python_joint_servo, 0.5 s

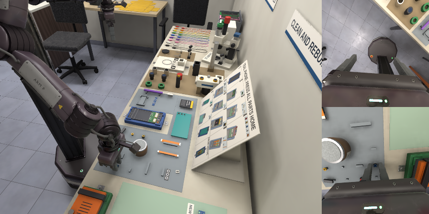R joints -25 22 39 66 -49 -46 40, 171 -537 24, 0 0 -100, -53 -85 0, 20. L joints -32 12 -18 130 1 -97 20, 268 148 237, 0 0 -100, 0 -100 0, 110. Torso joints 945. Base. Camera 200 -932 652, 24 70 -68, 95 -30 2
right.servo_j([-0.443, 0.375, 0.679, 1.158, -0.859, -0.801, 0.703])
right.gripper.move(0.020)
left.servo_j([-0.551, 0.202, -0.314, 2.273, 0.015, -1.690, 0.356])
left.gripper.move(0.110)
torso.move(0.945)
base.move(0.000, 0.000, 0.000)

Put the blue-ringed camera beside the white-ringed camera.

right.servo_j([-0.438, 0.376, 0.671, 1.148, -0.850, -0.798, 0.697])
right.gripper.move(0.014)
